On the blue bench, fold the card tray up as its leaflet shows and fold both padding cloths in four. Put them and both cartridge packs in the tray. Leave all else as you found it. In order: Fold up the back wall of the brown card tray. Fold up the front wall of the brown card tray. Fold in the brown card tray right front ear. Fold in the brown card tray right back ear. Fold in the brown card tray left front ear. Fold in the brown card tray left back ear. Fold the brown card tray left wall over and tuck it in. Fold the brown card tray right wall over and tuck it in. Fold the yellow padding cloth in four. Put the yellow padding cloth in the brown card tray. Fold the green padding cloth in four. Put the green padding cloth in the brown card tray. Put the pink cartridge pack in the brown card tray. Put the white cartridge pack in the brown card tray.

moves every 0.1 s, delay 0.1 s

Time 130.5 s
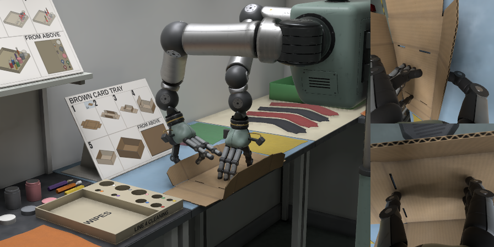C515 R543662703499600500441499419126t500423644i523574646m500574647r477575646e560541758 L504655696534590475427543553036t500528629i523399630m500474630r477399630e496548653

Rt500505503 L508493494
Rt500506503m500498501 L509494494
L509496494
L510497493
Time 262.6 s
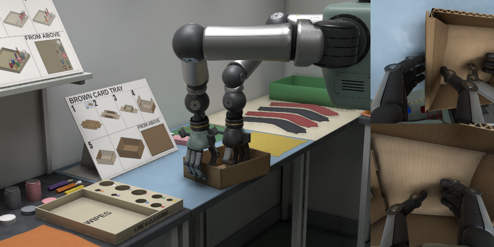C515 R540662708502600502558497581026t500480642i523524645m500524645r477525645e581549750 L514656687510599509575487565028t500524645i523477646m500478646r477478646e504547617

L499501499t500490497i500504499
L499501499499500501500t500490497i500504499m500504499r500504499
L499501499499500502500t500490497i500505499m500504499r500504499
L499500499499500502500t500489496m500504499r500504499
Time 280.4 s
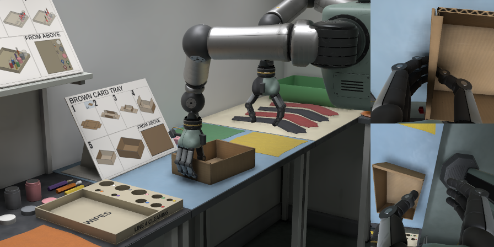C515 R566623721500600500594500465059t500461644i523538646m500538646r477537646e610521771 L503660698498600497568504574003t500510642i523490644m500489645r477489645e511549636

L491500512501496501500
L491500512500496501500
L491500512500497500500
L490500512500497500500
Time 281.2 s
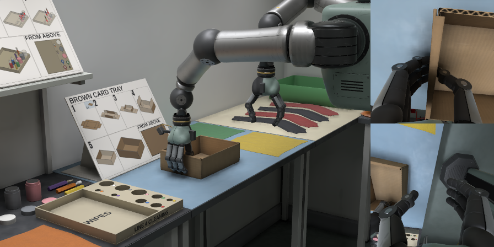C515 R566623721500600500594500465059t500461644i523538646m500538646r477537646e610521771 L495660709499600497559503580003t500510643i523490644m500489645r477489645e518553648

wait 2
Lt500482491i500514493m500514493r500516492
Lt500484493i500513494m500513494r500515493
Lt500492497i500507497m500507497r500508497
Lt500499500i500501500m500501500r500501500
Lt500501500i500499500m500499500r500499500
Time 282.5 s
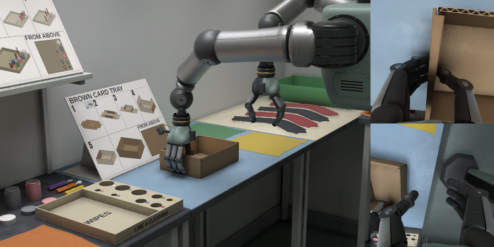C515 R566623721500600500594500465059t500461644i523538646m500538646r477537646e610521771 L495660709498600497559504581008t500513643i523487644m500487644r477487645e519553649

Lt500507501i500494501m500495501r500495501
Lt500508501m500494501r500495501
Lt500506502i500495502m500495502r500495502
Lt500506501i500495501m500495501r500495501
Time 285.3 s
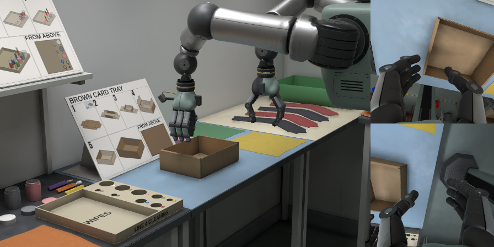C515 R566623721500600500594500465059t500461644i523538646m500538646r477537646e610521771 L500631710500600499542501591049t500534645i523467647m500467647r477467647e515535642

L519497486500482500500e494497488
L519497487500482500500m500499500e496496491
L520498488500482500500t500501500i500499500r500499500e497494492
L520498488500482500500i500499500m500499500r500499500e498494494
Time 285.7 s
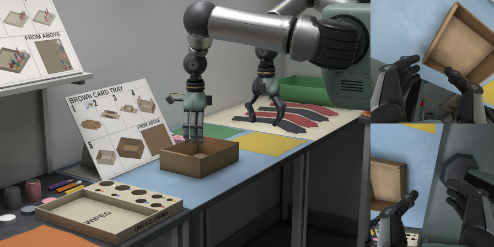C515 R566623721500600500594500465059t500461644i523538646m500538646r477537646e610521771 L508631704500600500516500599051t500535645i523467647m500466647r477467646e512533636

L519499488500482500500t500501500e498498495
L519498488500482500500t500501500i500499500m500499500r500499500e497500493
L519497488500483500500i500499500e498497494
L520498488500483500500t500502500m500499500r500499500e499494495
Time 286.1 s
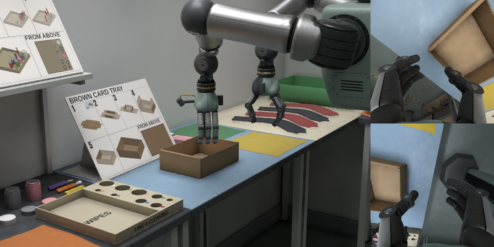C515 R566623721500600500594500465059t500461644i523538646m500538646r477537646e610521771 L517630700500600500489500599052t500536645i523466646m500466647r477466646e510531632

L520499487499482500500i500499500m500499500r500499500e499497496
L520498488499482500500i500499500m500499500r500499500e498501496
L520498488500482500500m500499500r500499500e499497496
L519499488500482500500i500498500m500499500r500499500e500493497
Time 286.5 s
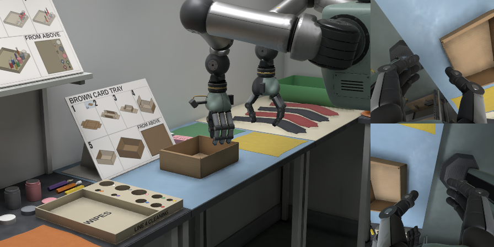C515 R566623721500600500594500465059t500461644i523538646m500538646r477537646e610521771 L525629695500600500463500593054t500537645i523465646m500465647r477465646e510529629

L519498488500482500500i500499500m500499500r500499500e500495497
L520497488500482500500t500501500i500499500m500498500r500498500e498502496
L520498488500482500500i500499500e498504497
L519499488500482500500t500502500e500498499
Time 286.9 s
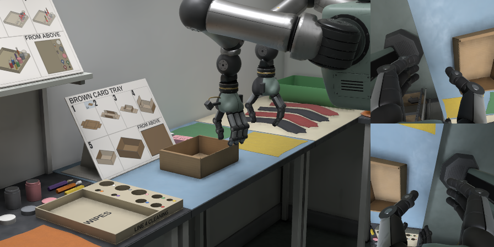C515 R566623721500600500594500465059t500461644i523538646m500538646r477537646e610521771 L534629690500600500439500579056t500537645i523464646m500464647r477464646e509528627

L519498488500482500500i500499500e501497500
L520498488500483500500i500499500m500499500
L520498488500483500500
L519498488500482500500t500501500i500499500m500499500r500499500e501498501
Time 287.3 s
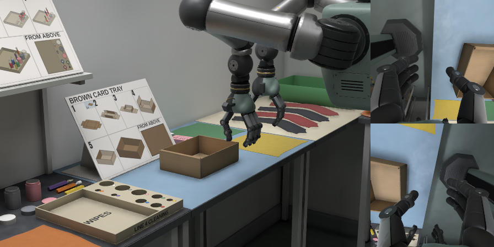C515 R566623721500600500594500465059t500461644i523538646m500538646r477537646e610521771 L542629685500600500420500560058t500539645i523463646m500463647r477463646e509527626

L519499487499482500500i500499500e502496503
L518499489499484500500
L512499493500490500500
hold
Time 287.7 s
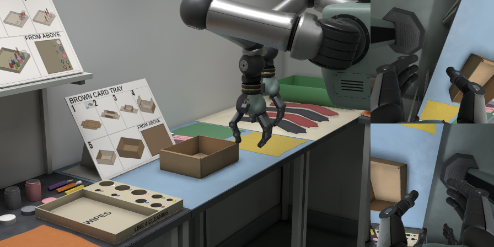C515 R566623721500600500594500465059t500461644i523538646m500538646r477537646e610521771 L550628680500600500407500538059t500539645i523463646m500462647r477463646e510526627

hold
hold
L501499499
B504495497
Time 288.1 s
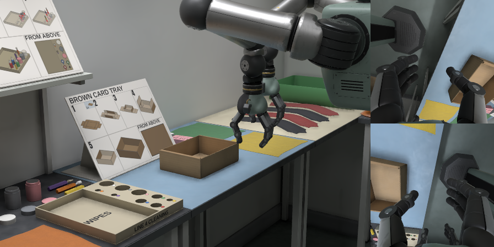C515 R566623721500600500594500465059t500461644i523538646m500538646r477537646e610521771 L550628680500600500407500537059t500539645i523463646m500462647r477463646e510527627

B511487491
B518478485
B525470480
B531463476
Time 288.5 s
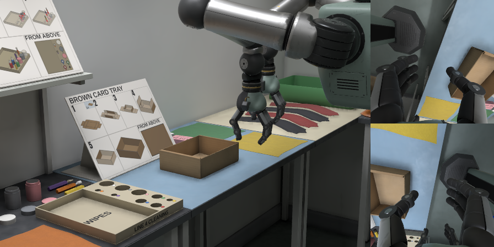C515 R567623731500600501592500462059t500461644i523538646m500538646r477537646e613521778 L550628691500600500408500540059t500539645i523463646m500462647r477463646e508527637

B535456471
B537453469
B540450467
B540450467
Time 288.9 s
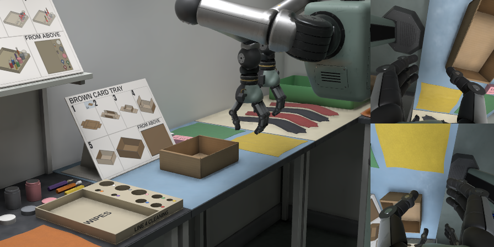C515 R573623763500600500589500454059t500461644i523538646m500538646r477537646e622521803 L553628724500600500412500548059t500539645i523463646m500462647r477463646e506527671

B539452468
B537454469
B534458471
B528465476
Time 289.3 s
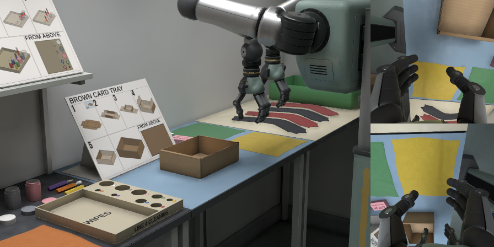C515 R583623796500600500584500445059t500461644i523538646m500538646r477537646e636521832 L559628759500600499417500556059t500539645i523463646m500462647r477463646e507527712

B523471481
B517479487
B510488492
hold
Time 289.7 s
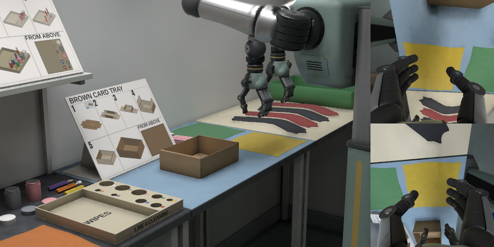C515 R590623813500600500581500441059t500461644i523538646m500538646r477537646e645521848 L564628778500600499420500561059t500539645i523463646m500462647r477463646e510527736

hold
hold
hold
hold
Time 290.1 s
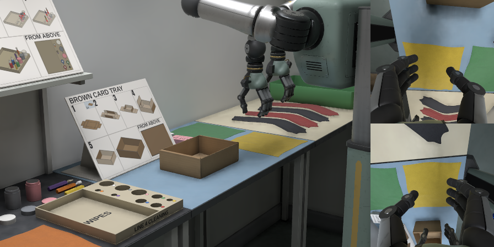C515 R590623812500600500581500441059t500461644i523538646m500538646r477537646e646521849 L563628777500600500421500561059t500539645i523463646m500462647r477463646e510527738

hold
hold
hold
hold
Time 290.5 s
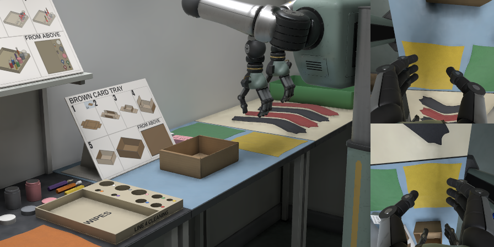C515 R590623813500600500581500441059t500461644i523538646m500538646r477537646e646521849 L563628778500600500421500561059t500539645i523463646m500462647r477463646e510527738

R500516499t500498500i500501500m500501500r500502500 L501513499t500502500i500498500m500498500r500498500
R501533499 L501527501
R501539500500501500500t500497500i500502500m500502500r500503500 L501533502t500503500i500497500m500497500r500497500
R500537500r500501500 L501532502t500502500i500498500m500499500r500499500
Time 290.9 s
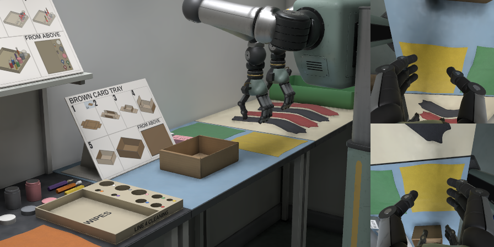C515 R590632813500600500580500441061t500460644i523539646m500539646r477539646e644526850 L564636778500600499421500561061t500540645i523461646m500461646r477461646e510531740

R501538499t500497500i500503500m500503500r500503500 L502532500t500503500i500497500m500497500r500497500
R501537498t500498500i500502500m500502500r500501500e490523500 L503531501t500502500i500499500m500498500r500498500
R501536498t500497500i500503500m500503500r500503500e490523499 L502531501t500503500i500497500m500497500r500497500
R501534499500501500500e492524499 L502529500
